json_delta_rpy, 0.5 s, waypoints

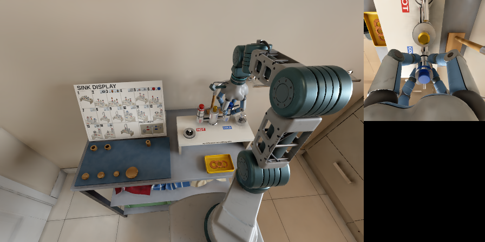R 512 -108 195, 0 0 -100, 71 -71 0, 29, tips 0 -24 156, 24 0 157, 0 25 157, -25 0 156. Base. Head -5 50. Camera 17 156 723, 64 -6 -77, -9 -100 0

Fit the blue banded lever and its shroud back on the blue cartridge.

{"arm": {"position": {"x": -0.1, "y": -0.3, "z": -3.1}, "rotation": {"roll": 0.0, "pitch": -0.1, "yaw": 0.0}, "grip": 0.22, "thumb": {"thumb_x": 0.0, "thumb_y": -3.9, "thumb_z": 0.2}, "index": {"index_x": 3.8, "index_y": 0.0, "index_z": 0.2}, "middle": {"middle_x": 0.0, "middle_y": 3.6, "middle_z": 0.1}, "ring": {"ring_x": -3.7, "ring_y": 0.0, "ring_z": 0.1}}, "base": {"forward": 0.1, "left": 0.0, "turn_left": 0.0}}
